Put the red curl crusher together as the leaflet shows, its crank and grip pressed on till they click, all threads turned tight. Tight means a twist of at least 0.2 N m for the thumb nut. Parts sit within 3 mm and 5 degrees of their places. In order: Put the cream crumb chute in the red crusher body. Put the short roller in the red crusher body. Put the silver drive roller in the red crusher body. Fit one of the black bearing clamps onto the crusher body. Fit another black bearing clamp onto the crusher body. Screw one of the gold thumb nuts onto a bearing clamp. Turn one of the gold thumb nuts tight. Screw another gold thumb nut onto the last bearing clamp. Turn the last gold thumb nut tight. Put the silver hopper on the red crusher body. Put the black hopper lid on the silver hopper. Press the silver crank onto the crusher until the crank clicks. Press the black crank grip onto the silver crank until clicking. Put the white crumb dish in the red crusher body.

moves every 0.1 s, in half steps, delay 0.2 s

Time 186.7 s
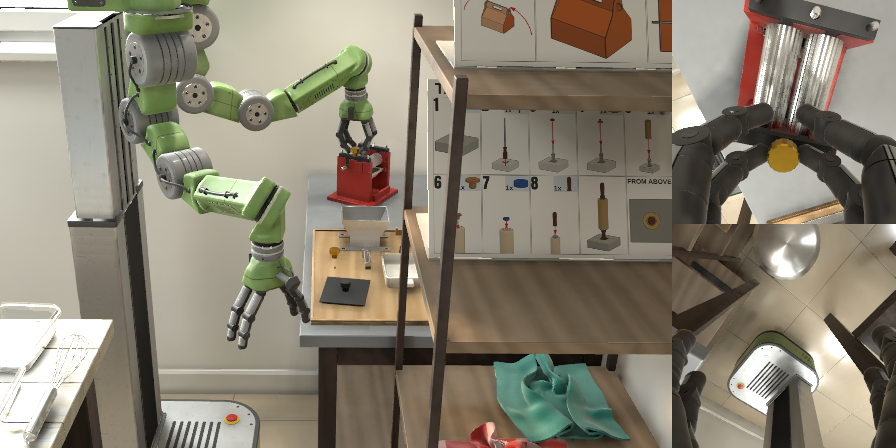C524 R472700576500600500423500436126t518426647i518574647m482574647r482426647e425645637 L522680792506599512593499464016t518516646i518484646m482482647r482518647e450645761

Lt500511500i500489500m500499497r500500497
Lm500497497r500502497
Lm500496498r500503498
Lm500496499r500504499
Lm500495501r500505501
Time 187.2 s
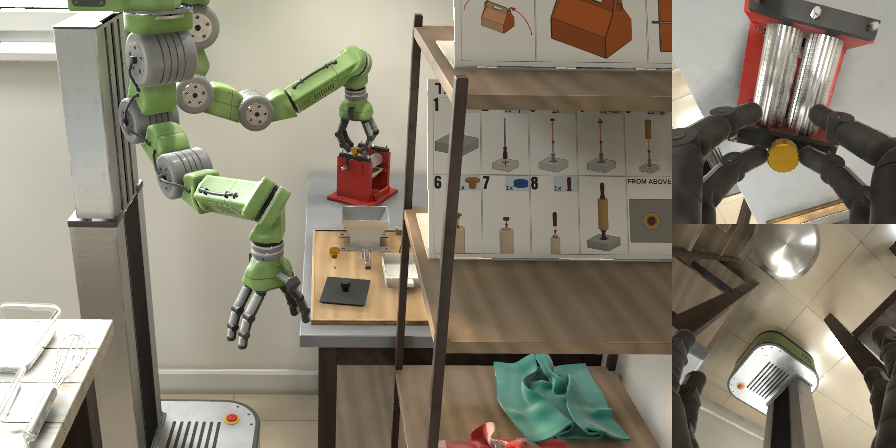C524 R472700576500600500423500436126t518426647i518574647m482574647r482426647e425645637 L522680792506599512593499464036t518527646i518474646m482479644r482520644e450645761

Lm500496502r500505502
Lm500497502r500504502
hold
hold
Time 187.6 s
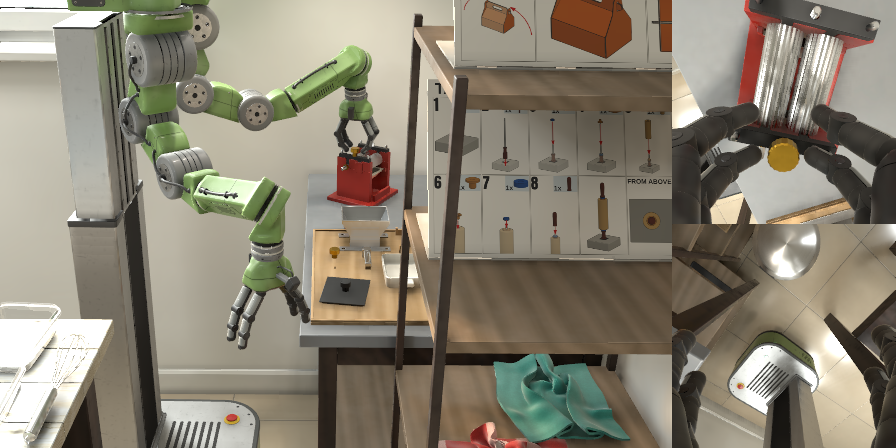C524 R472700576500600500423500436126t518426647i518574647m482574647r482426647e425645637 L522680791506599512593499464038t518527646i518473646m482473646r482526646e450645761

L493500502500466500500
L489500503500430500500
L486500500500412500500
L486498500500412500500
L486498497500412500500e506474500
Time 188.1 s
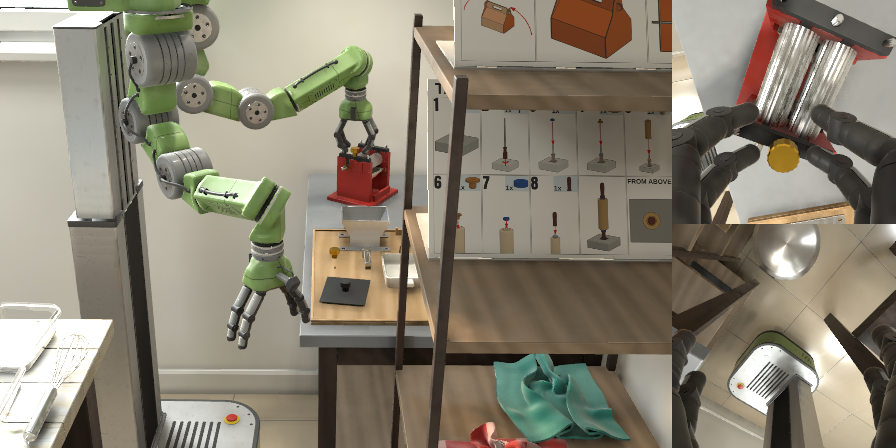C524 R472700576500600500423500436126t518426647i518574647m482574647r482426647e425645637 L520680792502599513600499494038t518527646i518473646m482473646r482527646e450642760

L487498496500418500500t500498500i500502500m500502500r500498500e510478504
Re501504499 L491498497500446500500t500492500i500508500m500508500r500492500
Lt500489500i500512500m500511500r500489500
Lt500497500i500502500m500502500r500498500
